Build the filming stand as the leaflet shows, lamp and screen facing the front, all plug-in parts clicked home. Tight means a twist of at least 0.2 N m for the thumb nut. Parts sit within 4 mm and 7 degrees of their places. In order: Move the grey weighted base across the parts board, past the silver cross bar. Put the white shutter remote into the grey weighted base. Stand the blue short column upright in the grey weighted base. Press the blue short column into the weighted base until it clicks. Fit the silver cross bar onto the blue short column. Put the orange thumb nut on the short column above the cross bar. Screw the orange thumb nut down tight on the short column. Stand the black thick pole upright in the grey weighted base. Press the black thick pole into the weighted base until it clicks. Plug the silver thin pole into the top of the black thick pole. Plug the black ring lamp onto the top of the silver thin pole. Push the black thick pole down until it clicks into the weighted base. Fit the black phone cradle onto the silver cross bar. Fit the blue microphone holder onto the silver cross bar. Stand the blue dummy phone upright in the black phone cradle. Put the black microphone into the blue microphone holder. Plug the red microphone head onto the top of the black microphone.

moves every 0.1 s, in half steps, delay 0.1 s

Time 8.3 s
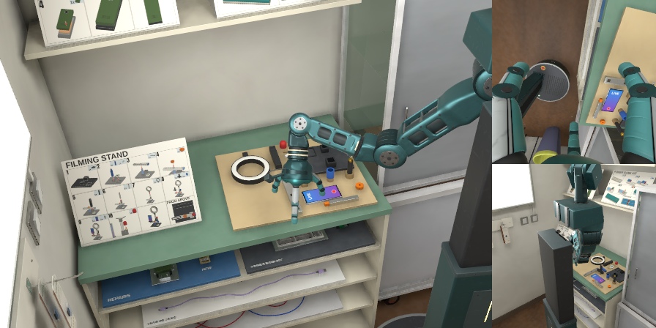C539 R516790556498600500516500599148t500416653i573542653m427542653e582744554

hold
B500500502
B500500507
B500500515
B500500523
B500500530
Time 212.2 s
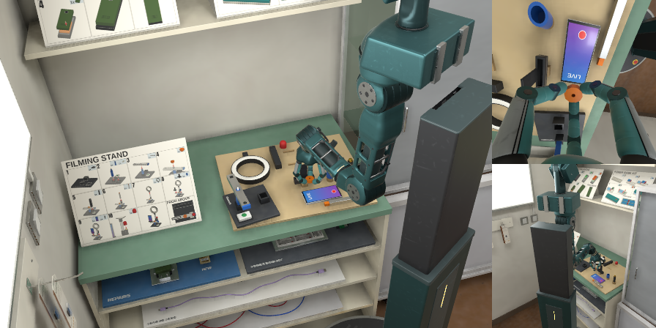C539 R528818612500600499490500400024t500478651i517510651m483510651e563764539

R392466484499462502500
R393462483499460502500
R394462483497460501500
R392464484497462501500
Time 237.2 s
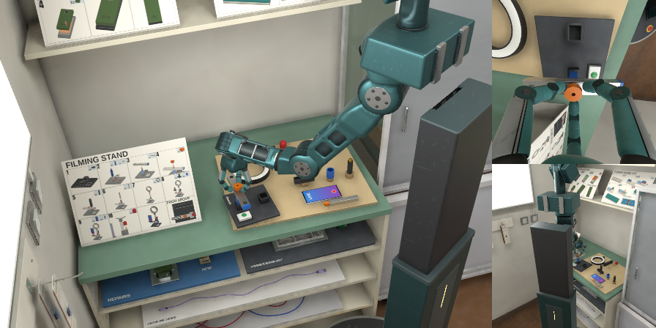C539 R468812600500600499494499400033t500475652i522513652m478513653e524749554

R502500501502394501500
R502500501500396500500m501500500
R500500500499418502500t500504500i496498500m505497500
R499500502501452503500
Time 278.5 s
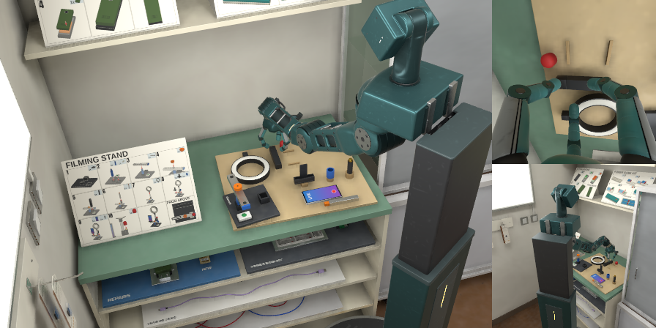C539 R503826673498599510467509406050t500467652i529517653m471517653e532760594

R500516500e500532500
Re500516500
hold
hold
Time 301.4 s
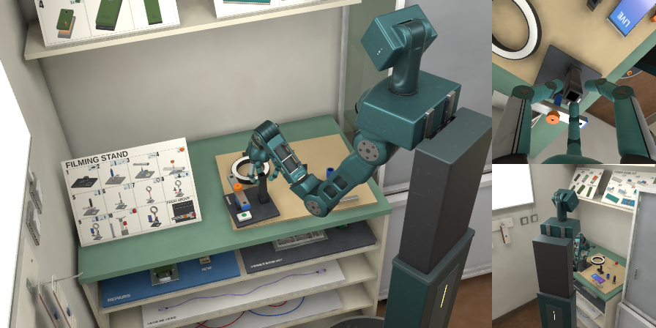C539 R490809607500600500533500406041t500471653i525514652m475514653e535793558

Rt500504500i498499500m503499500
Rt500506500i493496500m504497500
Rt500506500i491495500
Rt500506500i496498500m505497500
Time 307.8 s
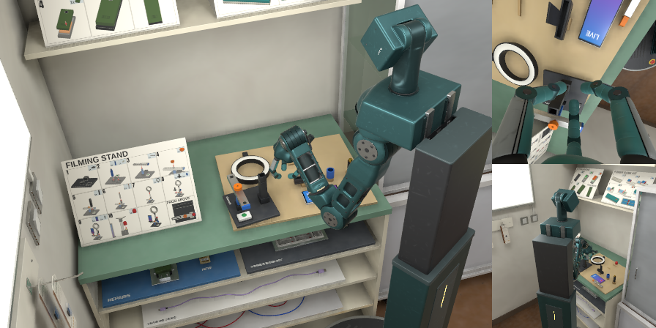C539 R510806605489598514499514401030t500476652i520511652m480512652e549800549

R569536501505536507500
R568534498502536505500
R570532499500538504500
R571530497497538501500
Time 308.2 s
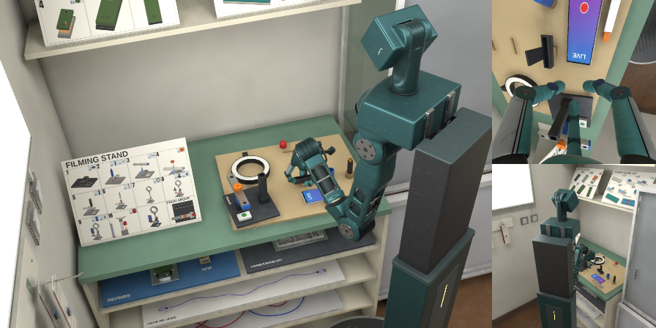C539 R524813606488597521474517405034t500475652i522513652m478513652e560803540

R569532496496538500500
R569534496493536501500
R568536498491536500500
R568536498489536499500
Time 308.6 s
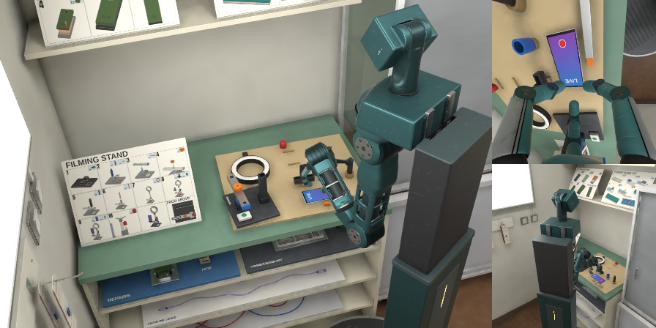C539 R539820605491597521449514415034t500475652i522513653m478513652e566804534

R563534498488536496500
R560530496488532496500
R544522497492524498500
R529514496494516499500
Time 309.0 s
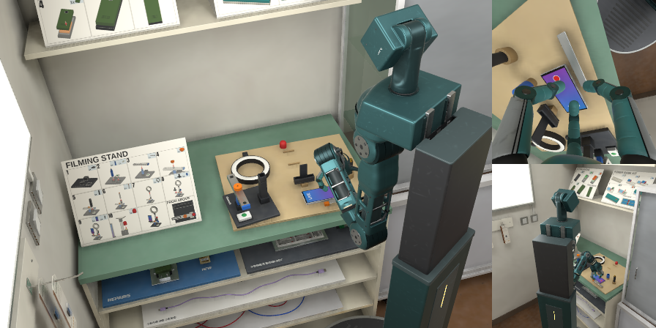C539 R552827605497599514430508429034t500475652i522513653m478513652e567804532

R514506498496508498500
hold
hold
hold
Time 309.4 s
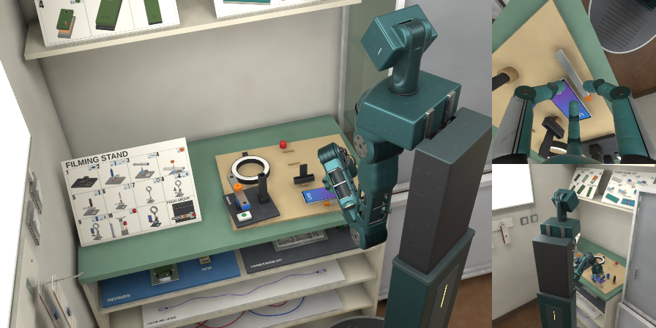C539 R556829604498599512425506435034t500475652i522513653m478513652e567804533

hold
R500504500
R500510500
R502518501
R503522499
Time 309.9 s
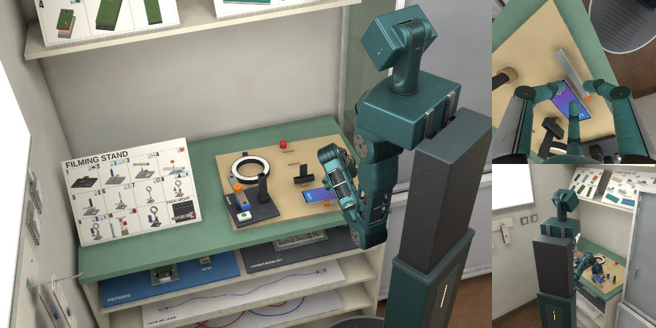C539 R556830604498599512425506435034t500475652i522513653m478513652e567804532

R503522499
R500520500502500501500
R500518500
R500516500
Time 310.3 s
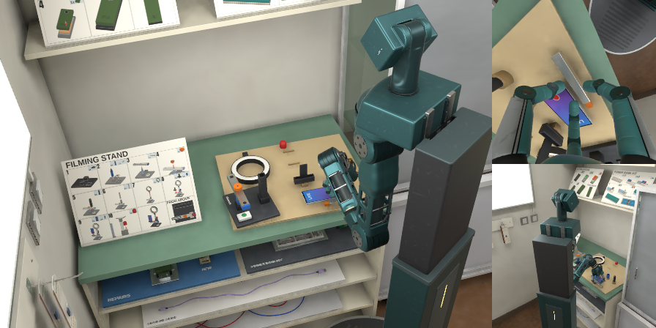C539 R557834604498599512425506435034t500475652i522513653m478513652e568804530

R500512500
R501512498
R501508498
R502508496
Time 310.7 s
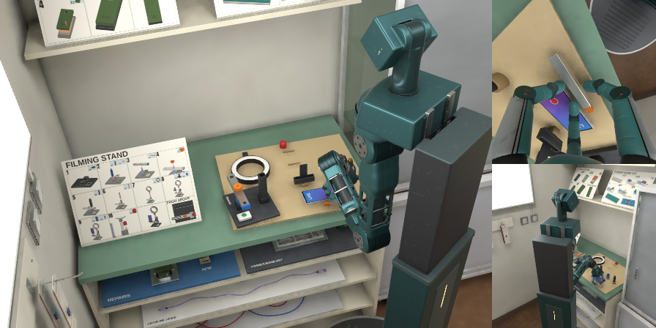C539 R557837604498599513425507434034t500475652i522513653m478513652e568804529

R502508496
R502508496
R502508496
R502508496t500502500i498499500m500500501
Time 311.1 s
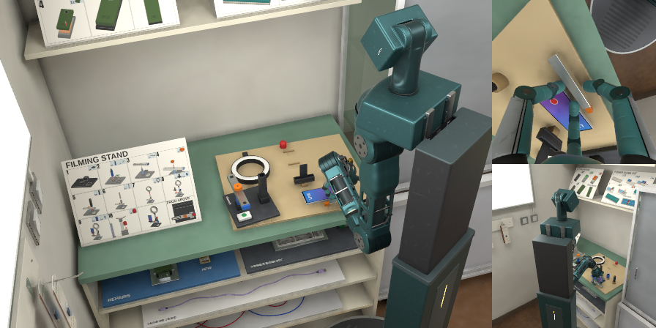C539 R557837604497599513425507435034t500475652i522513653m478513652e569804528

Rt500505500i496497500m503498501
Rm504498500
R499502502t500505500i496498500m504497500
Rt500504500i496498500m504497500
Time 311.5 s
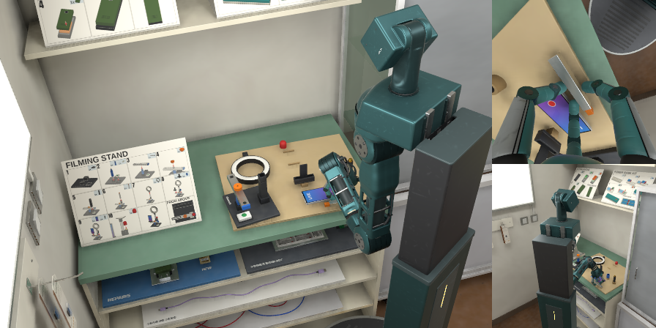C539 R557838603498599512425506434028t500478652i519511652m480511653e569804528

Rt500504498i494497497m506496497
Rt500508496i488493494m512493494
Rt500511494i484491491m515491491
Rt500506497i490494495m508495496
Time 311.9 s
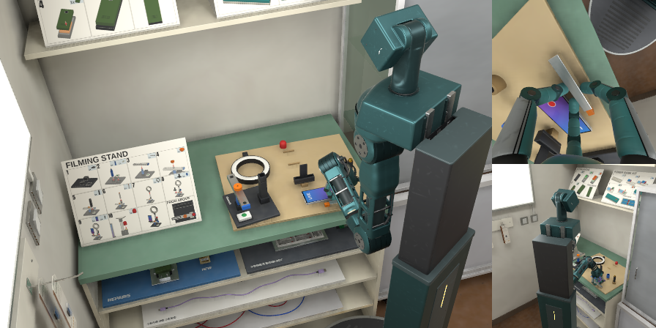C539 R557838604498599512425506435020t500482651i517510652m485509651e569804528

Ri489493494m507496496
Rt500503499
Rm505497497
Rt500503499i489494495
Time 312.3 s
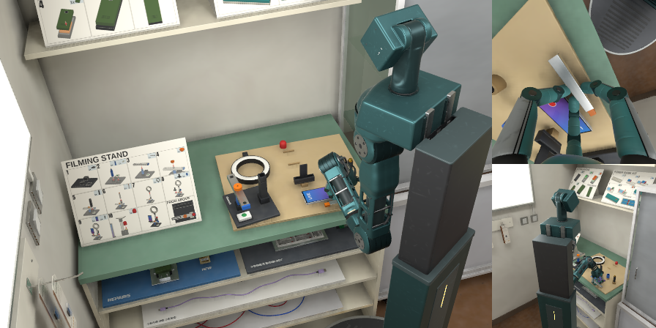C539 R557838604498599512425507435016t500485650i518510652m489507649e569804528

hold
R500494500
R498488499
R493476501500498504500
R483466503497498510500
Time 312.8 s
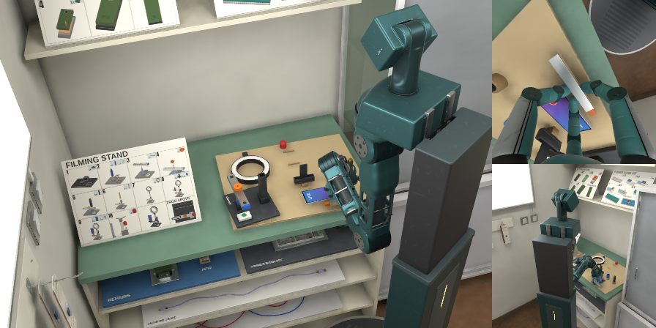C539 R556836604498599512425506434016t500485650i518511652m489507649e569804528

R471460505495496520500
R458458508493496528500
R453458510490494533500
R450460511491494536500
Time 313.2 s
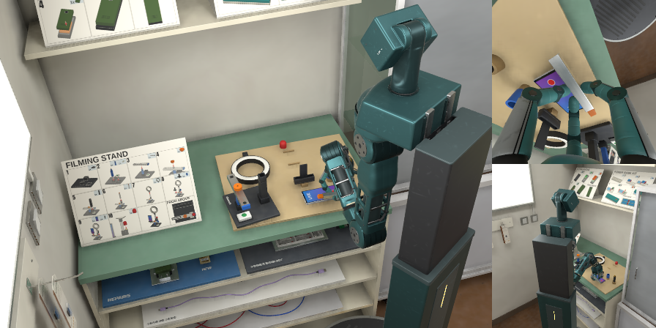C539 R549828605482598509427493433016t500485650i518511652m489507649e567804533

R452464512490494538500
R454466513490494538500
R454468513489494537500
R454470511489494537500
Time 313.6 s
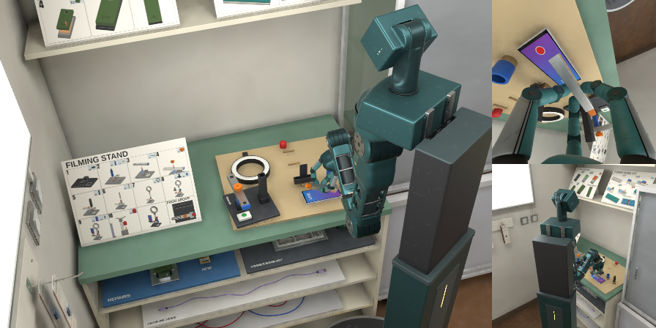C539 R539820607458591501435470431016t500485650i518511652m489507649e564803542

R453470510489492537500
R451470509491492536500t500504498i487492494m506497497
R448468510489494535500t500503499i489493495m504497498
R447466507489494537500
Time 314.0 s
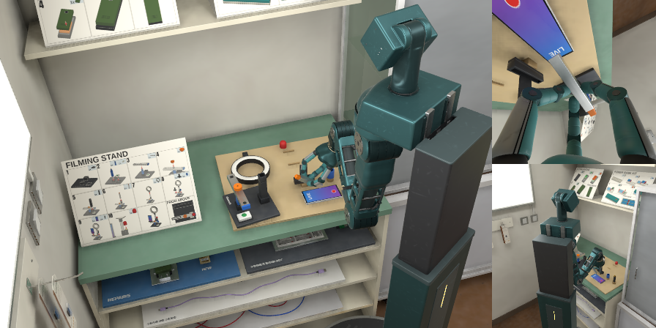C539 R528814608436577491449450431016t500485650i518511652m489507649e564802550

R447460507489494537500
R447454507489494537500t500504498i488493494m505497497
R452448507487494536500t500503499
R456442507485492535500
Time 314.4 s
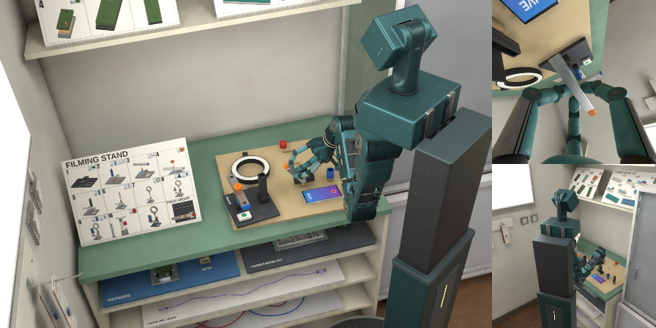C539 R516805610420557482467433434016t500486650i518511652m489507649e564801556

R458442508485492535500t500504498i487492494m506497497
R458444508485492535500t500503499i488493495m504497498
R454454506485492535500t500503498i488493494m505497497
R451462505485492535500t500505497i486492493m507496496
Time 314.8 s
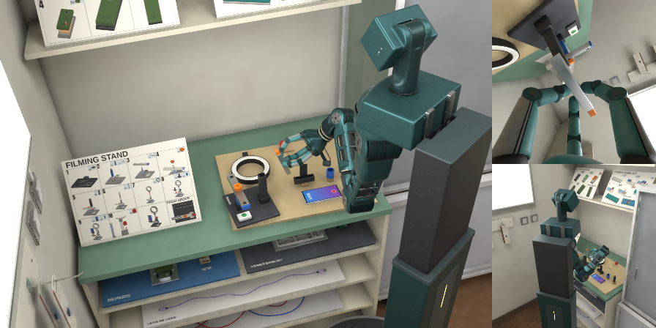C539 R507793611410534472488420441016t500486650i518511652m489507649e564798563

R442478500484492532500t500506497i484491492m508495496
R438490498484494532500t500506497i484491491m509495495
R444502497487496527500
R454512497490496520500
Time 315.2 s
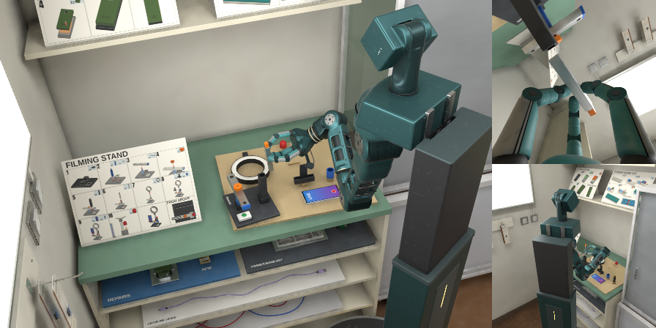C539 R495788611407509465511414450015t500486650i518510652m489506649e562797565

R472514497495498511500
R489512499497500505500t500504498i486492493m506496496
Rt500502499i489493495m504498498
hold
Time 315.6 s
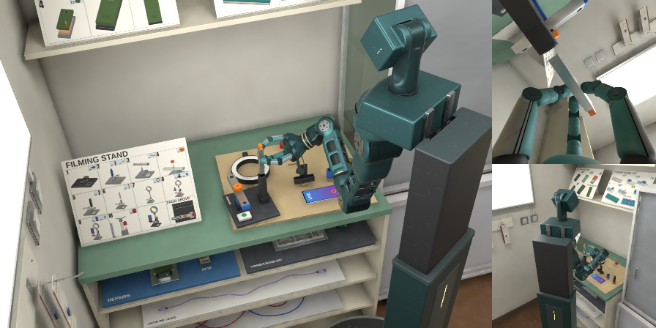C539 R490790610407500463518413454015t500486650i518510652m489506649e560798563

hold
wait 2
R500502500
R500504500500498500500
R500506500499496497500
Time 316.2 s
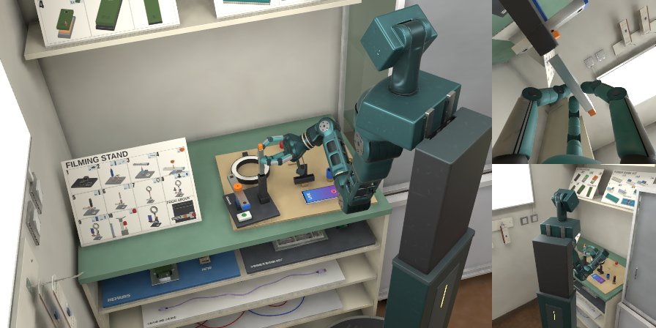C539 R490790610407500463518413454016t500486650i518511652m489507649e560798563

R497504501499496497500
R497504501499496497500
R500504500
R500502500498498499500
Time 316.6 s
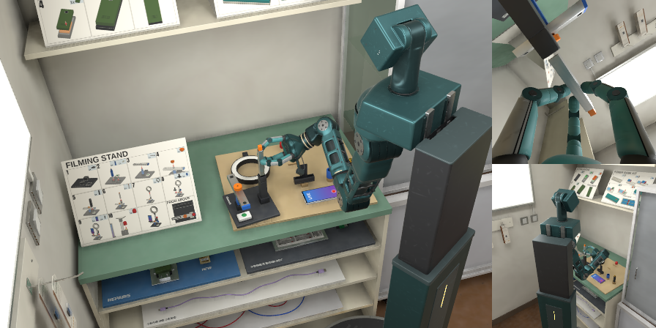C539 R490791610408502461518413455016t500486650i518511652m489507649e560797564

hold
R500500500
hold
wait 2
R500504500
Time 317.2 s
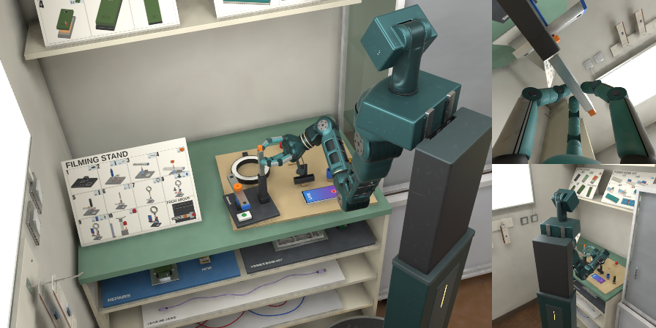C539 R490792610408502460518412456016t500486650i518511652m489507649e560797565

R500508500502498501500
R501510498
R500508500
R500506500
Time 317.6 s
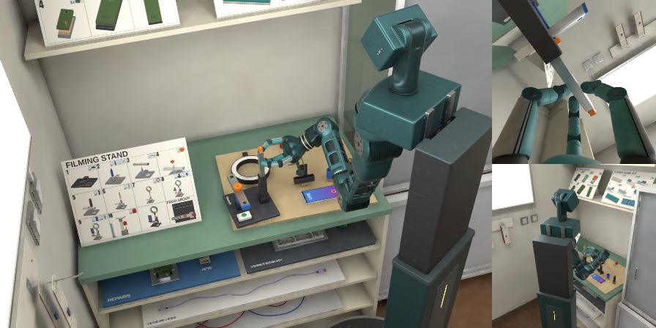C539 R490793610409501459519413455016t500486650i518511652m489507649e560797565

hold
hold
R500504500
R500508500
R500516500
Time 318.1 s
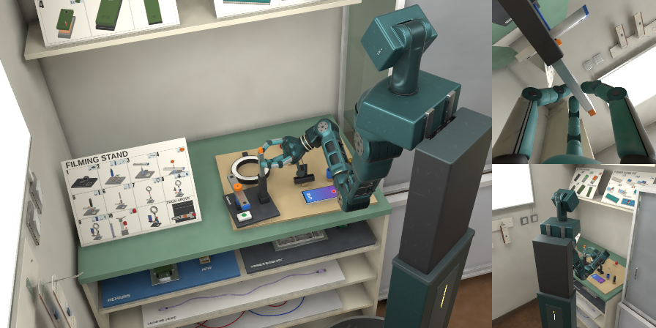C539 R490794610409501460518413455016t500486650i518511652m489507649e560797564

R500520500
R501522498
R501520498
R500518500501500498500
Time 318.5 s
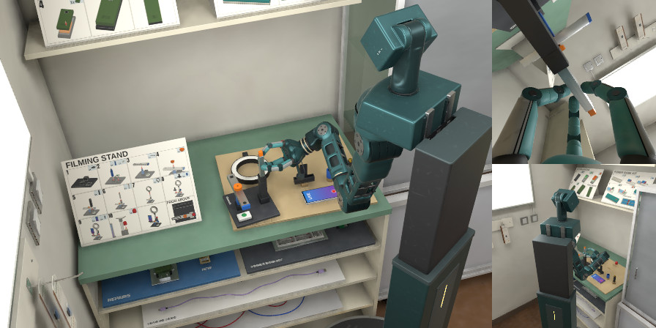C539 R490798610409501459519413455016t500486650i518511652m489507649e560798563

R500516500500500496500t500503499i488493494m505497497
R500518500t500504498i486492493m507496496
Rt500504498i484491492m509495495
R503514499t500504498
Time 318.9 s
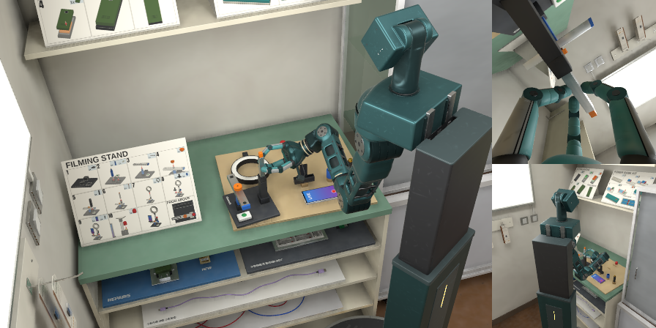C539 R490799610409502460518413455014t500488649i518511652m489506649e560798563

Ri483490491
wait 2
R503510499
R503508499
R503502499500500500500
R503498499
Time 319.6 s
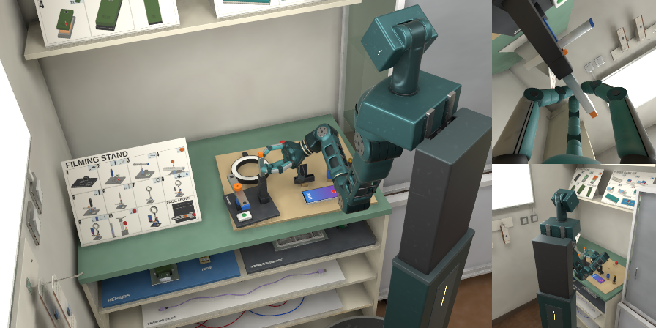C539 R490800610409502460518412455013t500489649i519511652m490506649e560798563

R503494499
R503492499
R503494499499500502500
hold
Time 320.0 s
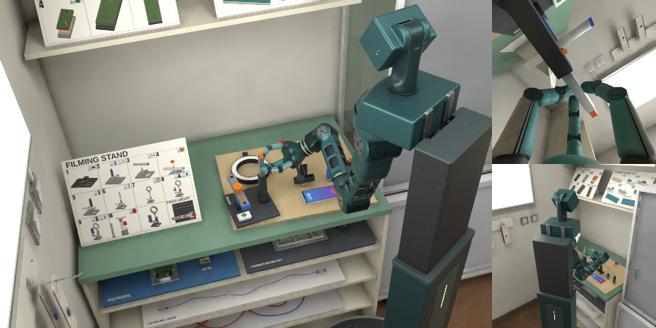C539 R490799611409502460517412455013t500488649i519511652m491505648e560798563

R504494497
hold
Ri483490491
Rt500499500i488493494m502499498
Rt500491502i497498498m493504502
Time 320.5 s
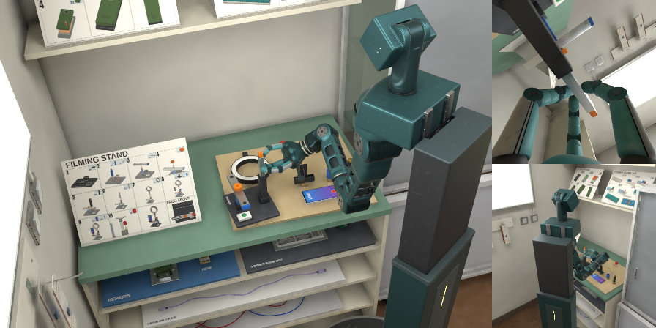C539 R490799611408502460518412456013t500488649i519511652m491505648e560798563

Rt500486504i503502500m487507504
R501496498t500486503i504503500m486508504
R500500500t500491502i505503500m488507503
Rt500497500i503502500m496503501
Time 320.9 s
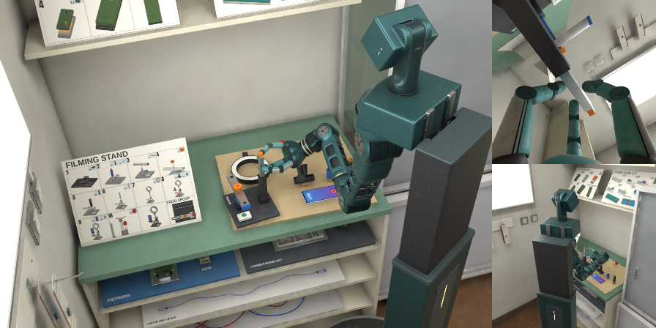C539 R491798610408501460519412455034t500474652i522513652m479512652e560798563

Ri501500500
Rt500501500m501499500
R500502500
R500504500
R504504502
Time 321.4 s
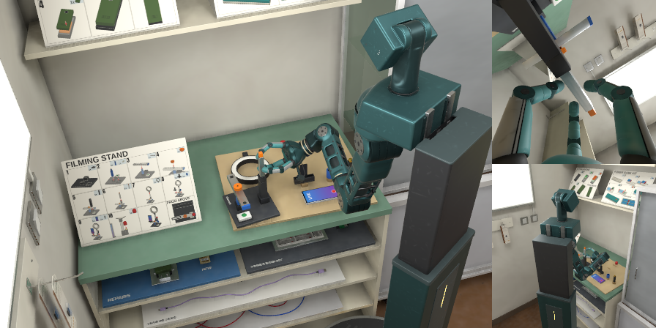C539 R490799610408501460518412455038t500473652i523514652m476514653e560798563

R510504503
R521502506
R531498504503500499500t500497500i502501500m498501500
R543492490505500498500t500491500i507504500m493504500
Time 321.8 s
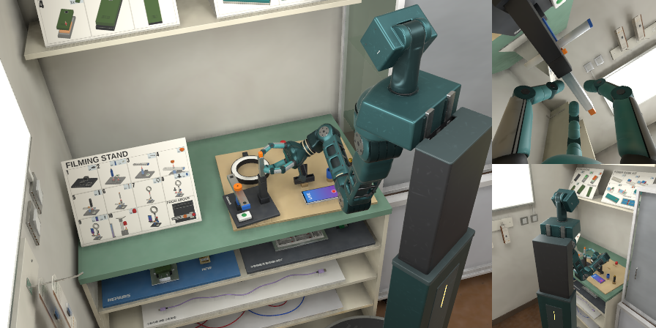C539 R492799611409501460518412456037t500473653i523513652m476514653e561798563

R547486468509500500500t500486500i512507500m488507500
R545480442513502502500t500484500i515509500m485509500
R535474421517500502500t500483500i516509500m484509500
R514472413517498502500t500483500i516509500m484509500
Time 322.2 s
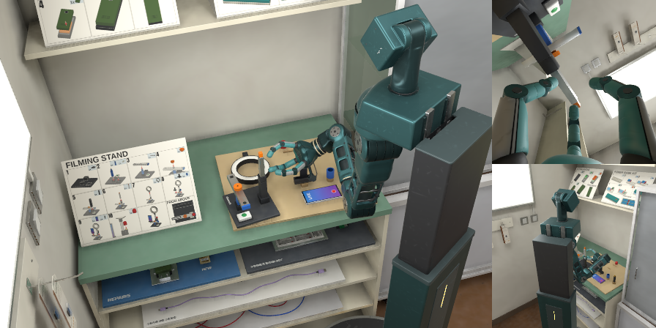C539 R501797605408504461518415450063t500459653i534520652m466520653e564800557

R495474420514498503500t500483500i516509500m484509500
R484480438509498504500t500483500i516509500m484509500
R481486462506498505500t500482500i516509500m484509500
R487494482t500481500i516509500m484509500
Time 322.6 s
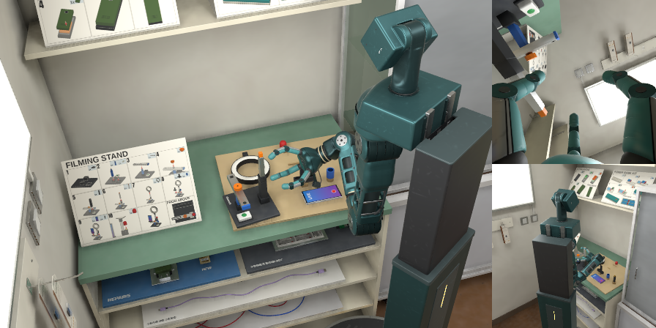C539 R502792589408507461519421442107t500437653i553531653m446531653e566803543

Rt500486500i515508500m486508499
R500500500t500491500
Rt500495499
hold
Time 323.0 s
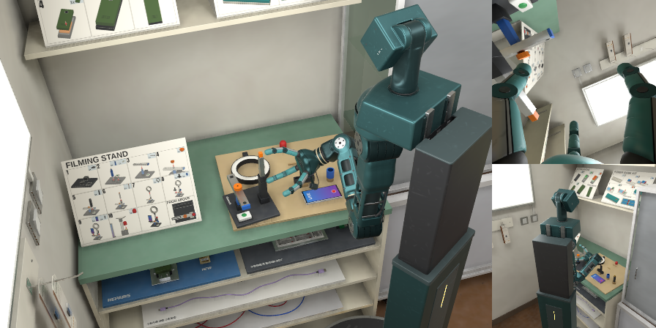C539 R500791587408506461521422441148t500417653i572542653m428541653e566804541

Rt500500499 B500500502
B500500508
B500500518
Rt500500501 B500500529
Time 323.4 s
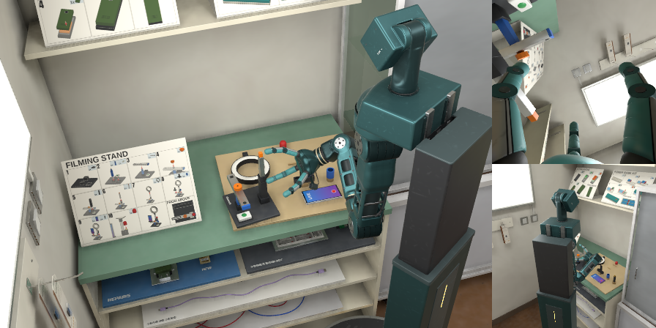C539 R500791587409506460521422441148t500416652i573542653m427542652e566804541

R498500499 B500500540
B500500548
B500500556
R498500499 B500500563
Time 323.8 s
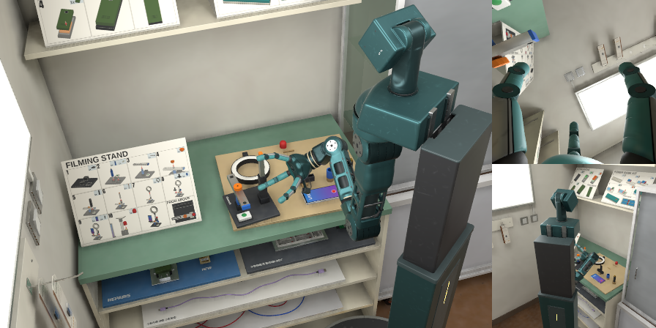C539 R493791578413506451527422443148t500416653i573542653m427542652e563804539

B500500571
B500500576
B500500580
R500500497 B500500583
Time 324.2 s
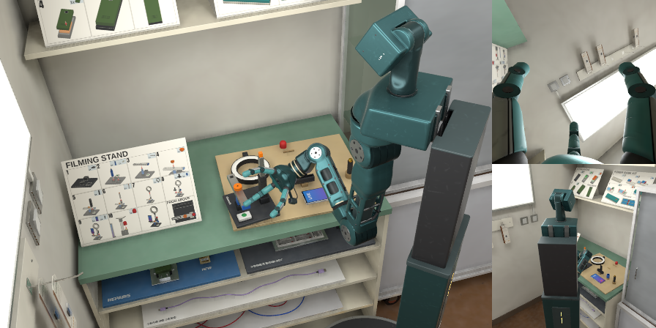C539 R483791560424506435537422450148t500416653i573542653m427542652e559804535

B500500585
B500500587
B500500587
B500500586
